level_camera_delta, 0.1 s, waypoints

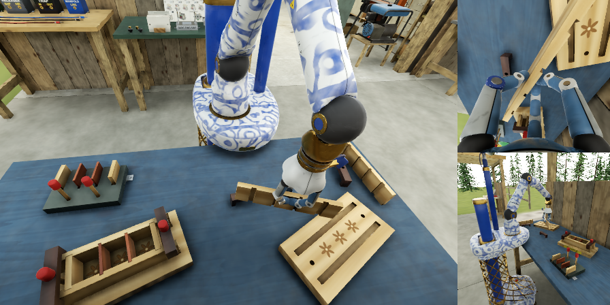R 166 432 269, -3 100 7, -19 6 -98, 8, tips 0 -17 147, 7 7 144, -5 7 144. Base. Camera 570, 3 72 69, 100 -4 0

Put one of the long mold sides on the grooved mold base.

R539499494500476498492t500516492i490491493m510490492 B500500500
